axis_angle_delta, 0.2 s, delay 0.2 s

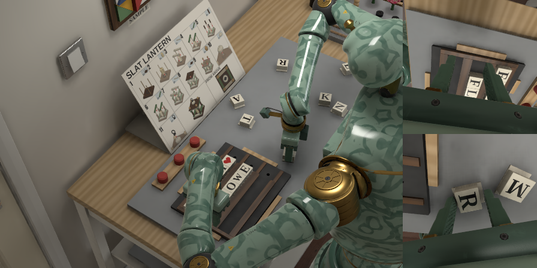R 328 -72 41, 1 -1 -100, 36 -93 2, 44. L 368 290 122, 0 -1 -100, 100 -1 0, 44. Base. Camera -166 949 1457, 41 -50 -76, -81 -58 -5

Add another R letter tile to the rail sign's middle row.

right position: -0.1 0.0 -0.1; rotation: -0.02 0.17 0.98 0.2; gripper: 2.3
left position: 0.0 0.0 0.0
